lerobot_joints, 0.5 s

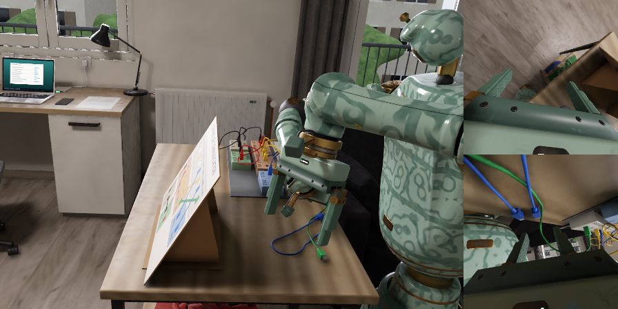R joints 92 4 -104 90 -128 150 159, 327 -76 60, -51 -57 -64, 75 -66 -2, 50. L joints 138 59 -116 109 -120 108 -134, 503 344 237, 20 15 -97, 57 -82 -1, 110. Torso joints 267. Base. Camera 662 932 582, -7 -93 -36, -100 5 6
{"right_j1.pos": 92.1, "right_j2.pos": 3.8, "right_j3.pos": -104.4, "right_j4.pos": 89.5, "right_j5.pos": -128.0, "right_j6.pos": 150.1, "right_j7.pos": 159.4, "right_grip.pos": 46, "left_j1.pos": 137.8, "left_j2.pos": 59.3, "left_j3.pos": -116.1, "left_j4.pos": 108.6, "left_j5.pos": -119.7, "left_j6.pos": 107.8, "left_j7.pos": -134.2, "left_grip.pos": 100, "t1.pos": 267.2, "forward.pos": 0.0, "left.pos": 0.0, "turn_left.pos": 0.0}

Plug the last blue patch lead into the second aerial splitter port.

{"right_j1.pos": 88.8, "right_j2.pos": 3.7, "right_j3.pos": -104.6, "right_j4.pos": 86.9, "right_j5.pos": -129.0, "right_j6.pos": 148.4, "right_j7.pos": 161.5, "right_grip.pos": 19, "left_j1.pos": 137.8, "left_j2.pos": 59.3, "left_j3.pos": -116.1, "left_j4.pos": 108.7, "left_j5.pos": -119.7, "left_j6.pos": 107.8, "left_j7.pos": -134.2, "left_grip.pos": 100, "t1.pos": 267.2, "forward.pos": 0.0, "left.pos": -0.1, "turn_left.pos": 0.0}
